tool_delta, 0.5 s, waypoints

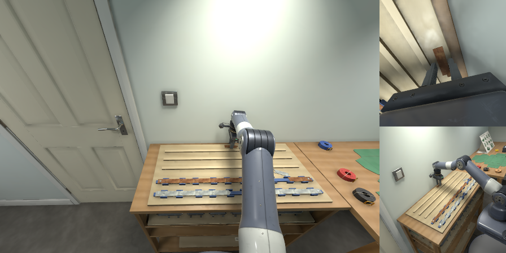R 274 637 666, 1 100 5, 7 -5 100, 30. Base. Camera 674, 0 59 81, 100 0 0

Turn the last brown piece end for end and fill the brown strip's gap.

R500500509500500500486
